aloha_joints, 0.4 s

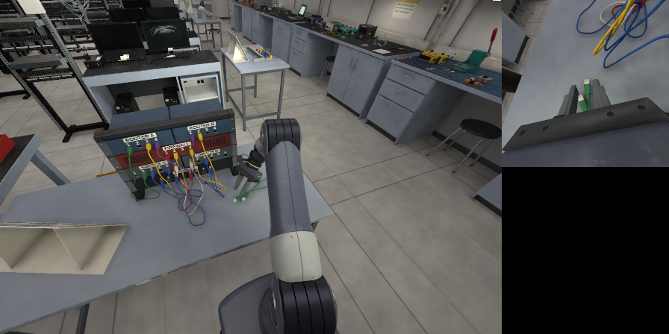R joints 15 66 61 31 84 -142, 549 -13 59, -28 61 -74, 91 41 0, 30. Torso joints 525. Base. Head -20 45. Camera 18 125 753, 66 -24 -71, -34 -94 0
[0.265, 1.158, 1.066, 0.549, 1.461, -2.481, 0.28, 0.525, 0.000, 0.000, 0.000, -0.351, 0.785]

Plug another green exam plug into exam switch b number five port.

[0.257, 1.150, 1.192, 0.600, 1.264, -2.462, 0.28, 0.525, 0.000, 0.000, 0.000, -0.350, 0.785]
